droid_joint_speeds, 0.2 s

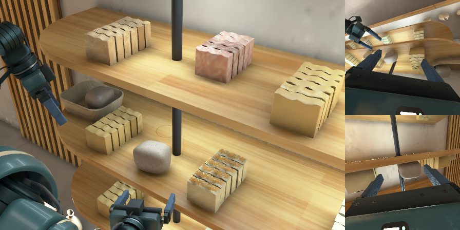R joints 31 77 -85 134 -57 -46 107, 395 -211 983, 91 36 -22, -38 92 -10, 110. L joints 113 39 -91 127 99 -71 61, 364 43 1164, 24 -31 -92, 51 85 -15, 107. Torso joints 472. Camera -114 -639 1653, 69 48 -54, 57 -82 0

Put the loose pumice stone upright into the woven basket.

[-0.18, 0.16, -0.06, -0.02, -0.47, -0.07, 0.34, 0.00, -0.40, 0.05, -0.07, 0.05, -0.53, 0.54, -0.49, 0.05, 0.000]
